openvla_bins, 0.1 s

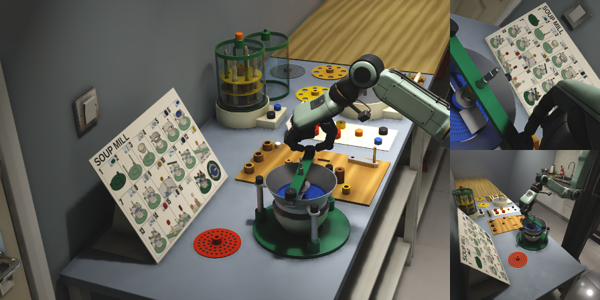R 214 1 1780, 3 75 67, -100 0 4, 13, tips 22 33 129, 23 77 131, 8 54 76, -14 51 67. Base. Camera 1059, -6 -87 -49

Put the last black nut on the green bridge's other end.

127 127 127 121 121 124 48 128 124 129 127 132 128 128 128 131 128 128 130 128 128 128
